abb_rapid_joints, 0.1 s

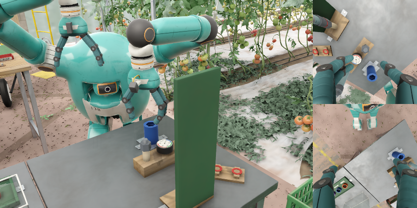R joints 158 51 -75 97 131 -103 -2, 372 -16 291, 0 0 -100, 0 100 0, 126, tips 0 -75 146, 12 74 147, -12 74 147. L joints 145 68 -95 85 -65 96 -65, 561 210 177, -1 0 -100, -34 -94 0, 62, tips 0 45 146, 12 -34 147, -12 -34 147. Torso joints 322. Base. Camera 1272 258 542, -91 -2 -42, -1 100 -4
T_ROB_R: MoveAbsJ [157.7,50.7,-74.5,97.3,130.8,-103.0,-2.2], vmax, fine, tool0;
T_ROB_R: g_MoveTo 126.1;
T_ROB_R: Set_thumb [0.0,-74.9,145.6];
T_ROB_R: Set_index [11.5,73.6,146.7];
T_ROB_R: Set_middle [-11.5,73.6,146.7];
T_ROB_L: MoveAbsJ [145.2,68.5,-95.2,84.7,-64.8,95.6,-64.5], vmax, fine, tool0;
T_ROB_L: g_MoveTo 62.5;
T_ROB_L: Set_thumb [0.0,45.2,146.0];
T_ROB_L: Set_index [11.5,-34.3,147.0];
T_ROB_L: Set_middle [-11.5,-34.3,147.0];
Set_torso [322.3];
Set_base [0.0,0.0,0.0];

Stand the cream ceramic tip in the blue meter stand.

T_ROB_L: MoveAbsJ [142.6,66.5,-95.1,82.9,-66.1,93.6,-67.7], vmax, fine, tool0;
T_ROB_L: g_MoveTo 50.3;
T_ROB_L: Set_thumb [0.0,35.7,146.1];
T_ROB_L: Set_index [11.5,-29.1,146.9];
T_ROB_L: Set_middle [-11.5,-29.1,146.9];
Set_base [0.0,-0.1,0.0];
